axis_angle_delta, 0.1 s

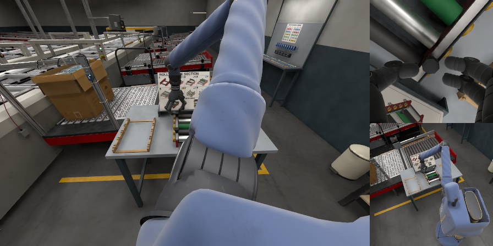R 370 -886 117, -1 1 -100, 59 81 1, 37, tips 0 -31 159, 15 29 160, -15 29 160. Base. Head -74 37. Camera 76 -94 653, 22 -77 -60, -96 -28 0

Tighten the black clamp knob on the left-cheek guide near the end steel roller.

position: -0.2 -0.2 -0.4; rotation: -0.04 -0.08 1.00 7.0; gripper: 3.6; thumb: 0.0 0.0 0.0; index: 0.0 -0.1 0.0; middle: 0.0 -0.1 0.0
base: 0.0 0.0 0.0
head: 0.1 0.0
